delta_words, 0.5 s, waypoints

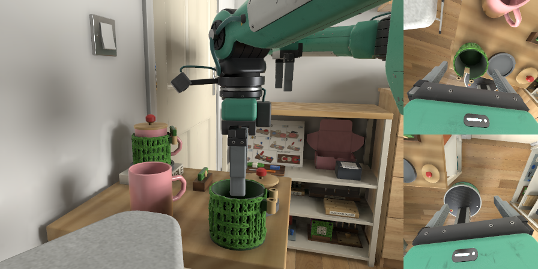R 227 48 871, 1 100 1, 5 -1 100, 110. L 59 162 465, 1 100 0, 17 0 99, 110. Camera 1070, 0 21 98, 100 1 0

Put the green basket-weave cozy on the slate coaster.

R right 0 L down 33 tipaway 0
